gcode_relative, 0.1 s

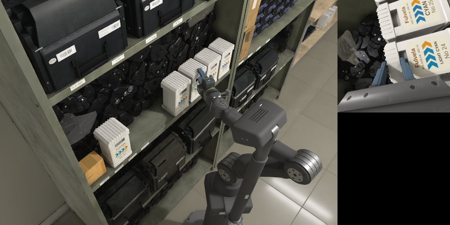R 347 147 170, 97 26 0, 0 0 -100, 37. Camera -720 351 1141, 65 -4 -76, -5 -100 0

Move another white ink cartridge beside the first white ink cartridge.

G91 G1 X0.2 Y0.1 Z1.1 A-0.2 B0.3 C0.0 S27.5
